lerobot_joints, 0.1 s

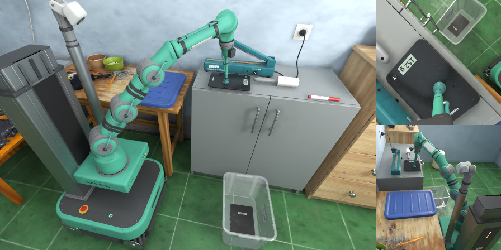R joints -36 40 -7 39 -38 122 30, 594 410 814, 10 15 -98, -57 -80 -18, 0. Torso joints 111. Camera 597 -553 1321, -16 74 -65, 98 21 0
{"j1.pos": -35.8, "j2.pos": 40.1, "j3.pos": -6.9, "j4.pos": 38.6, "j5.pos": -38.3, "j6.pos": 121.6, "j7.pos": 30.2, "grip.pos": 0, "t1.pos": 110.6}

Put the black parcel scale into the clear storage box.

{"j1.pos": -35.6, "j2.pos": 40.0, "j3.pos": -7.4, "j4.pos": 37.9, "j5.pos": -38.7, "j6.pos": 122.7, "j7.pos": 29.5, "grip.pos": 0, "t1.pos": 110.6}
